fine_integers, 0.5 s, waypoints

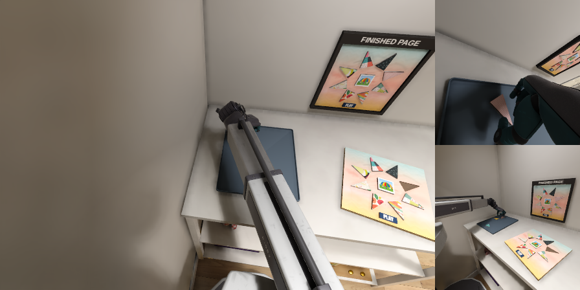R 665 399 28, 1 -9 -100, 93 -36 4, 23, tips 16 19 106, 16 77 105, 6 36 86, -9 31 78, -18 32 70. Base. Camera 20 208 770, 55 29 -78, 48 -88 0
66514,39872,2846,25228,17356,-670,2305,1607,1850,10598,1642,7679,10492,601,3632,8629,-874,3122,7818,-1825,3224,7012,0,0,0

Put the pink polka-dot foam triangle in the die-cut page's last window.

66030,39778,3034,26117,13097,-5258,2315,1608,1891,10581,1675,7600,10486,596,3614,8609,-869,3078,7690,-1795,3242,7072,10,3,-2
